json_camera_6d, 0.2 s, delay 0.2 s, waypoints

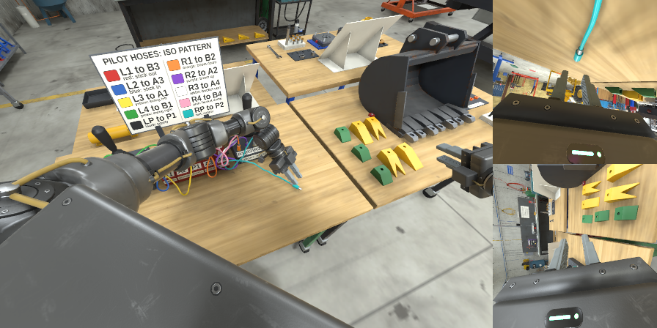R 521 -28 507, 4 -45 89, 42 82 40, 27. L 197 57 752, 60 75 28, 58 -65 49, 26. Base. Head 25 53. Camera 694, 0 -60 -80
{"right": {"position": [0.521, -0.028, 0.507], "rotation": [0.906, -0.360, -0.221, 0.421, 0.816, 0.396], "gripper": 0.027}, "left": {"position": [0.197, 0.057, 0.752], "rotation": [-0.546, 0.135, 0.827, 0.581, -0.650, 0.490], "gripper": 0.026}, "base": [0.000, 0.000, 0.000], "head": [0.438, 0.926]}

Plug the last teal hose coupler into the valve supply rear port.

{"right": {"position": [0.521, -0.028, 0.507], "rotation": [0.906, -0.360, -0.222, 0.421, 0.816, 0.396], "gripper": 0.027}, "left": {"position": [0.196, 0.066, 0.765], "rotation": [-0.547, 0.130, 0.827, 0.580, -0.653, 0.487], "gripper": 0.026}, "base": [0.000, 0.000, 0.000], "head": [0.437, 0.926]}
